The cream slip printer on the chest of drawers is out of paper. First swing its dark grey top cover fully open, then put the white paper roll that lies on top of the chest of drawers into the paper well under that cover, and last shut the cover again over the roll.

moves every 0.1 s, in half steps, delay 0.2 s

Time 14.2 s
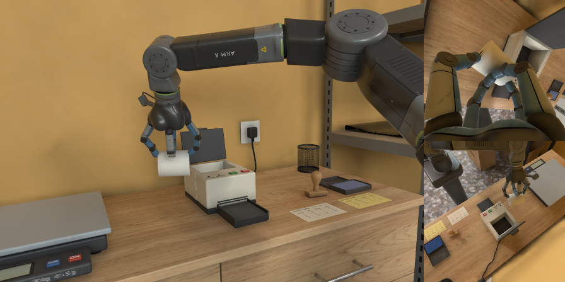C509 R475537447496590543600500509072t500457646i506500634m500545646r494500634e564483396

R593504598502466501500e592512518
R584512589502468501500e580520521
R572514578502472501500e566522517
R553510558502478501500
R537508541502486501500
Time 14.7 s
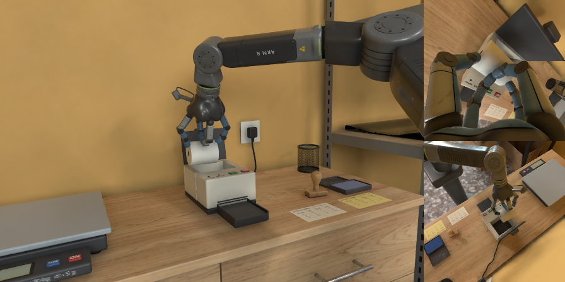C509 R493536467485589542594500533072t500457646i506500634m500545646r494500634e584483400

R522504523
hold
hold
hold
hold
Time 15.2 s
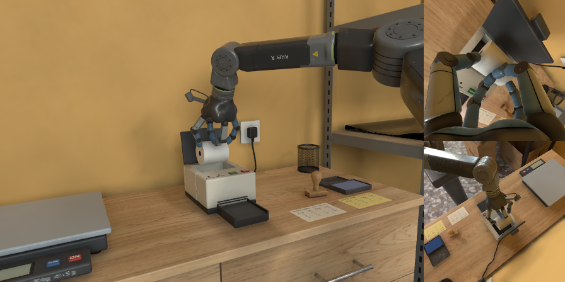C509 R500537473481589542591500541072t500457646i506500634m500545646r494500634e591486402

R498516504495500497500
R496534507489498494500
R494552511484498491500
R493556512484500491500
R496552512486500492500
R495544509488500496500
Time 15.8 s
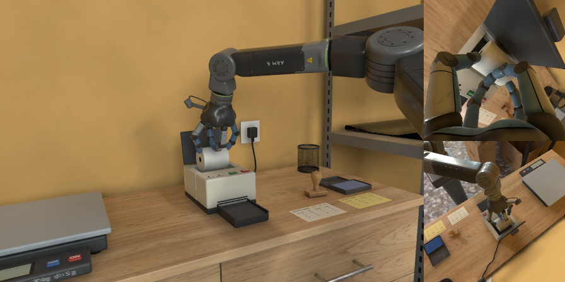C509 R499543475484592536591500541072t500457646i506500634m500545646r494500634e588489404

R496536507490500497500
R496534507492500498500
R497530505495500497500
R497526505495500497500
R500518504
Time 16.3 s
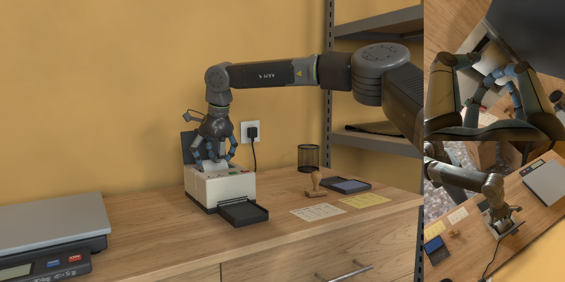C509 R498552476487595529591500541072t500457646i506500634m500545646r494500634e583496408

hold
R500502500
hold
hold
Rt500519495i497500498m500471492r503500498
R501494498t500501500i499500500m500499500r501500500
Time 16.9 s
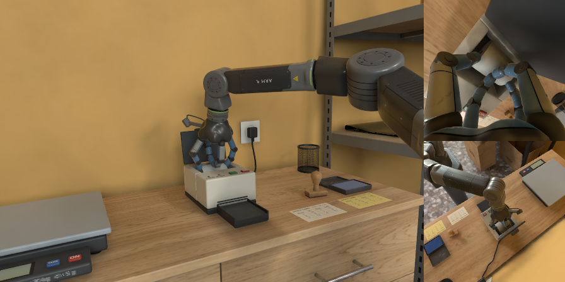C509 R498555477488596527591500541072t500457646i506500634m501545646r494500634e582498409

R504478493t500499500i501500500m500501500r499500500
R508460486501502503500
R508440481504512509500i501500500r499500500
R509430484508522518500t500494500i518500507m500505500r482500507e538452473
R506430489512530525500t500492500i531500510m500507500r469500510
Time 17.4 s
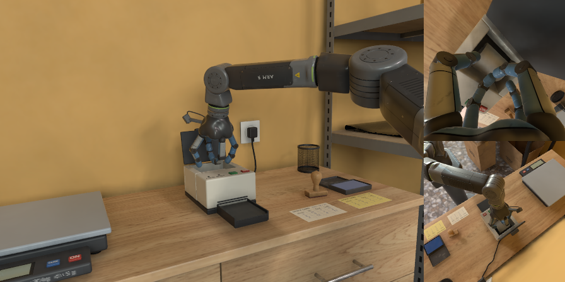C509 R499550475487595528592501539074t500456646i507500635m500546646r493500635e584495407

R505434496513532530500t500495500i533500509m500505500r467500509
R501444498513534530500t500499500i524500505m500501500r476500505
R500448500515536531500t500502500i514500502m500497500r486500502
R497456505515536531500t500503500i507500501m500496500r493500501
R493462512515536531500t500503501m500496500
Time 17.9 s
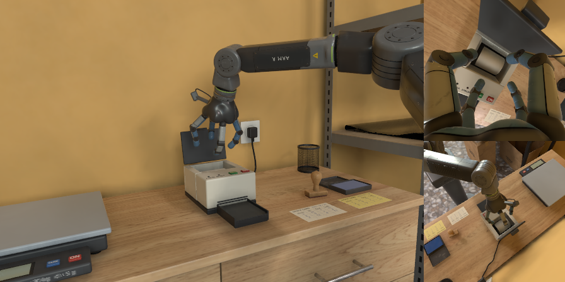C509 R500538474478589539597515521085t500450646i542500645m500551646r458500645e591487403

R490472522514534533500
R487480529515534531500
R484490537515534531500
R480496541515534531500
R476502548516532529500
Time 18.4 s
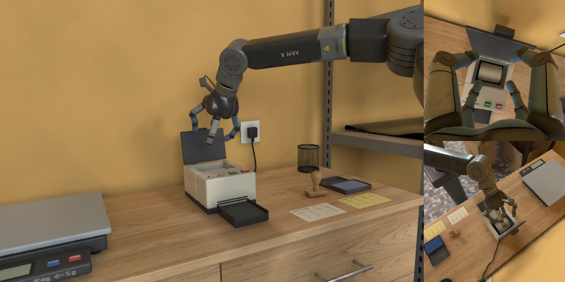C509 R498531478471579555593535499078t500453647i546500646m500547646r454500646e595482398

R473508554515526526500
R474516556515518519500
R476524553512508511500
R485534535511504506500e480514512
R494538515509500505500t500503499i498500500m500497500r502500500e494504503
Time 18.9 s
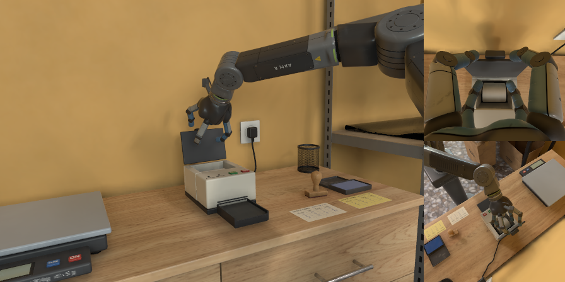C509 R493532489469567568584553486078t500453647i546500646m500547646r454500646e591482399

R507528488512500504500t500504500i495500500m500495500r505500500
R514512469515500506500t500514497i481500496m500480496r519500496
R521500457517500507500t500501500i499500500m500499500r501500500
R521498452516500509500i503500501m500502501r497500501
R520506451507500504500i507499502
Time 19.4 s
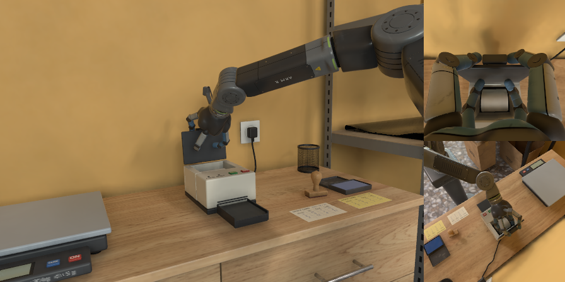C509 R493536490467559574582557490059t500462645i537501645m500537645r464500645e589482399

R519516456496500498500
R518528462484500491500i501500500
R515536467473500487500
R514538469465500485500
R512538470463500484500
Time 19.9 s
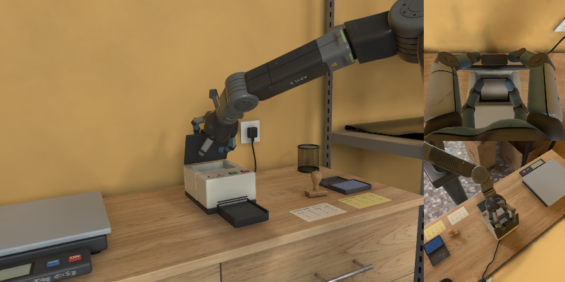C509 R497539481467559574582557491069t500457646i543500647m500542647r457500647e594476393

R511534472465500485500
R510530473469498486500
R510522478474498488500
R509514480480500491500
R507508479
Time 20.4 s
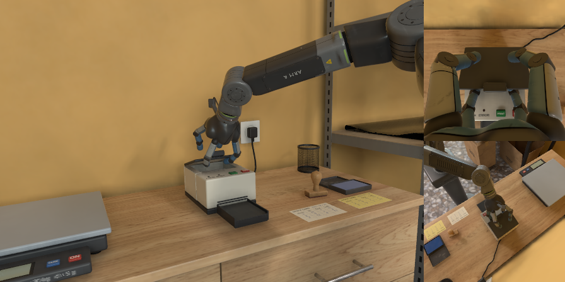C509 R499547475474578557587544479070t500457646i543500646m500543647r457500647e595479396

R509504480493500496500
R511502479
R510500481
hold
hold
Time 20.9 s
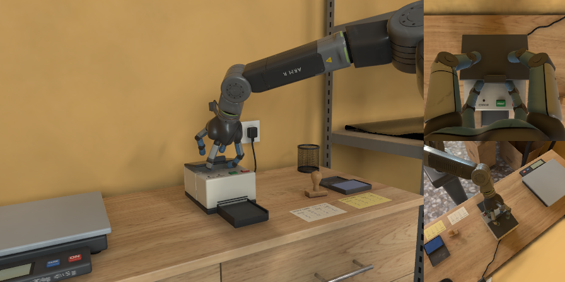C509 R502548470477583551589540476070t500457646i543500646m500543647r457500647e596480396

hold
hold
R503488490e502486488
R508472481t500497500i503500500m500503500r497500500
R513450471t500491500i509500500m500509500r491500500
R516436466t500486500i514500500m500514500r486500500
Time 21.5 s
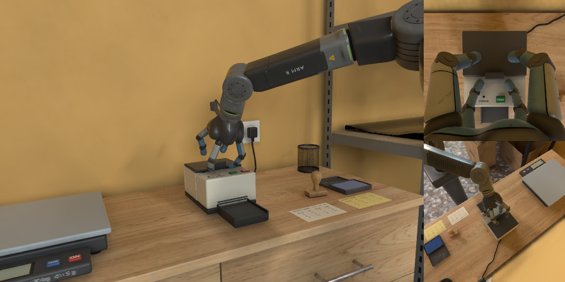C509 R502548468477583551589540476070t500457646i543500646m500543647r457500647e596479395

R517420459t500483500i517500500m500518500r483500500
R518410458t500483500i518500500m500518500r482500500
R519412460
R516424466m500507499
R512444474
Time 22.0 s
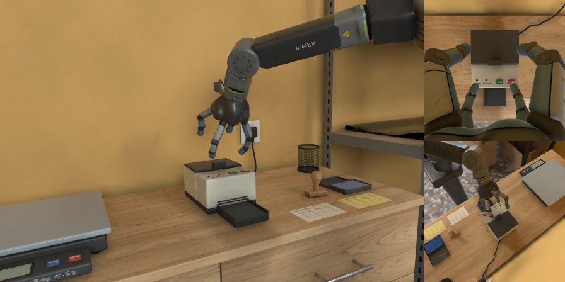C509 R506531460477583551588540476116t500434647i566500647m500565647r434500647e601471386

R508460481
hold
R503488495
hold
hold
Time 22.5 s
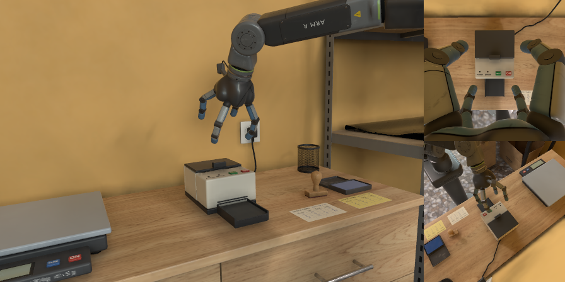C509 R508523456477583551589540476120t500432646i568500647m500568646r432500647e603469382

hold
hold
hold
hold
hold
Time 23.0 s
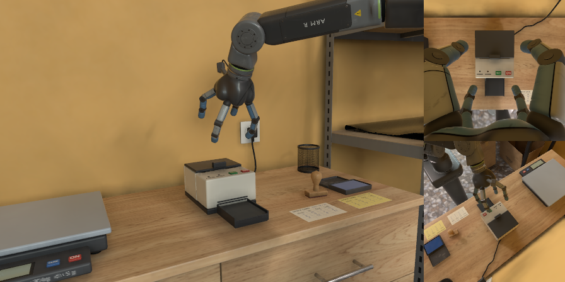C509 R508523456477583551589539476120t500432646i568500647m500568646r432500647e603469382

hold
hold
hold
hold
hold
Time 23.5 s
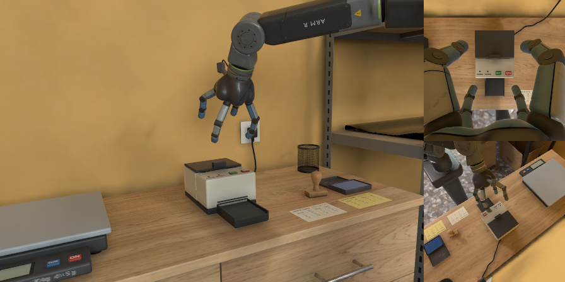C509 R508523456477583551589539476120t500432646i568500647m500568646r432500647e603469382

done
